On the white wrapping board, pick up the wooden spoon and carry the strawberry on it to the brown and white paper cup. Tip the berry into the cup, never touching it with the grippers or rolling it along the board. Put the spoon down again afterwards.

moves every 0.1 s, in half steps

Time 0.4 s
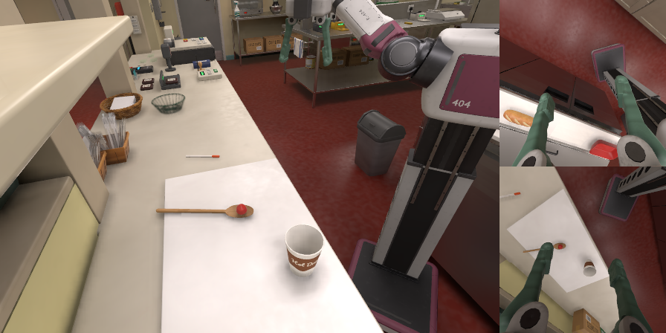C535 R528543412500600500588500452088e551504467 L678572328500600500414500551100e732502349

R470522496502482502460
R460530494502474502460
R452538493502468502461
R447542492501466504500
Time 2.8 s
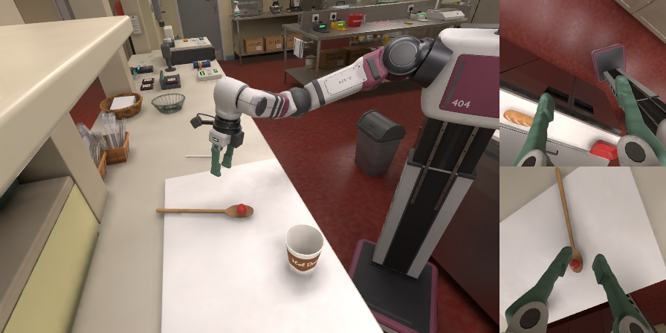C535 R471609396477597500545511589036e528576434 L678572328500600500414500551100e732503349

R472550474512466511500
R474548475512466511500
R474546475512466511500
R478540477512470511500
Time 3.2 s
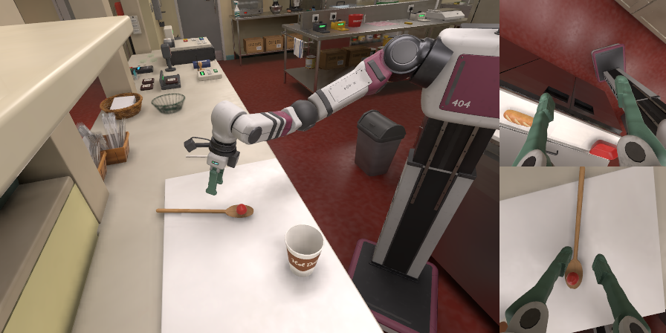C535 R466619391471596502521504598036e532582424 L678572328500600500414500551100e732503349

R483532480511476508500
R489522486507482507500
R492516490503488505500
R494510497502494502500
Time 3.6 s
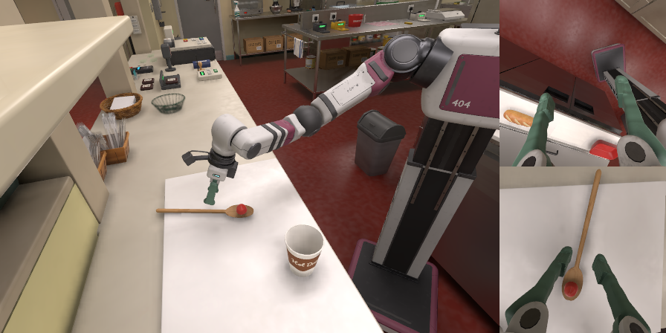C535 R463624388467594503509500600036e533584418 L678572328500600500414500551100e732502349

hold
R500500500500500502500
hold
R500498500500500500490
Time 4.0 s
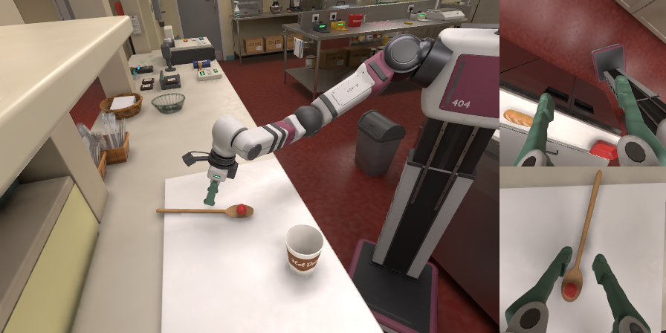C535 R463624388466594503508500600036e534584418 L678572328500600500414500551100e732502349

R500504498
R498516498
R498532498
R500548498
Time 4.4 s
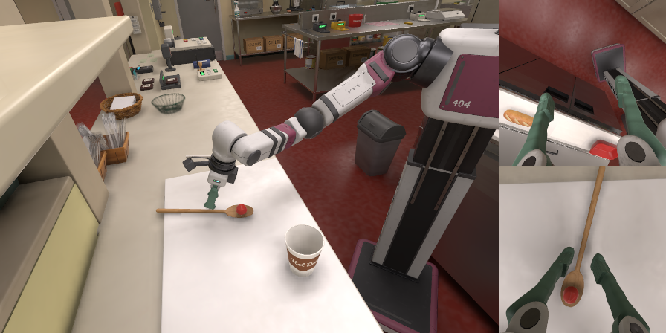C535 R463629388466594503508500600027e534585417 L678572328500600500414500551100e732502349

R500552498
R500544500
R500530500
R500520500
